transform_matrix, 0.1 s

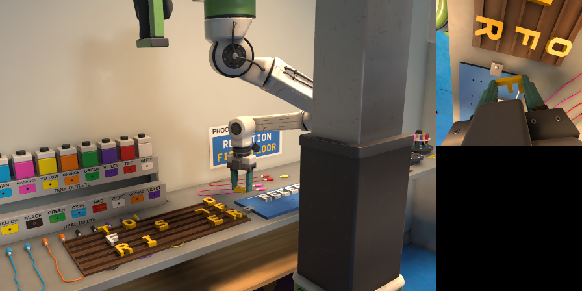R 505 -167 937, 0 0 -100, 90 43 0, 49. Base. Camera -552 637 1406, 81 -54 -23, -56 -83 -2
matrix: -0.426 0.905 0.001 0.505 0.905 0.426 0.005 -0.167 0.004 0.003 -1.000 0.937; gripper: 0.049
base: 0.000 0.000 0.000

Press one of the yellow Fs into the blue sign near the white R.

matrix: -0.169 0.986 -0.003 0.461 0.986 0.169 -0.002 -0.204 -0.001 -0.004 -1.000 0.935; gripper: 0.039
